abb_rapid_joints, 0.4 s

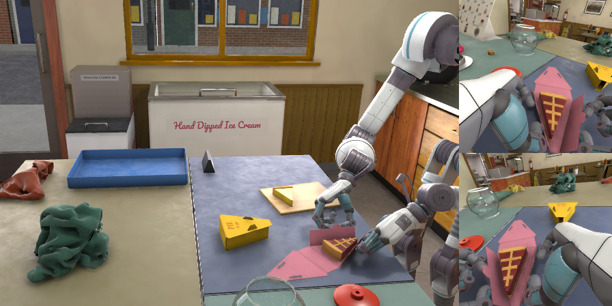R joints 35 14 -43 96 2 -56 83, 720 87 31, 23 57 -79, 93 -36 1, 21, tips 24 29 133, 25 87 135, 9 54 93. L joints 30 41 -36 103 18 -46 84, 713 188 32, 28 -55 -79, -90 -44 -1, 20, tips 24 -29 133, 26 -87 136, 9 -54 93. Torso joints 540. Base. Camera 1598 901 722, -48 -80 -36, -86 50 3
T_ROB_R: MoveAbsJ [35.5,14.4,-42.6,96.0,1.7,-56.4,82.6], vmax, fine, tool0;
T_ROB_R: g_MoveTo 20.9;
T_ROB_R: Set_thumb [24.5,29.5,133.3];
T_ROB_R: Set_index [25.3,87.0,135.4];
T_ROB_R: Set_middle [8.6,54.4,92.8];
T_ROB_L: MoveAbsJ [30.3,41.0,-35.8,102.9,18.2,-45.5,84.3], vmax, fine, tool0;
T_ROB_L: g_MoveTo 20.5;
T_ROB_L: Set_thumb [24.1,-29.5,133.2];
T_ROB_L: Set_index [25.6,-86.6,135.6];
T_ROB_L: Set_middle [8.6,-54.1,92.8];
Set_torso [540.3];
Set_base [0.0,0.0,0.0];

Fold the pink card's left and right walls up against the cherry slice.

T_ROB_R: MoveAbsJ [34.3,15.8,-42.1,96.4,2.1,-55.0,82.5], vmax, fine, tool0;
T_ROB_R: g_MoveTo 21.2;
T_ROB_R: Set_thumb [24.1,29.9,133.5];
T_ROB_R: Set_index [25.3,86.5,135.7];
T_ROB_R: Set_middle [8.4,54.5,93.0];
T_ROB_L: MoveAbsJ [29.2,42.5,-35.9,102.5,18.5,-43.3,84.7], vmax, fine, tool0;
T_ROB_L: g_MoveTo 20.6;
T_ROB_L: Set_thumb [24.9,-29.7,134.2];
T_ROB_L: Set_middle [8.6,-54.2,92.2];
Set_base [-0.1,0.0,0.0];
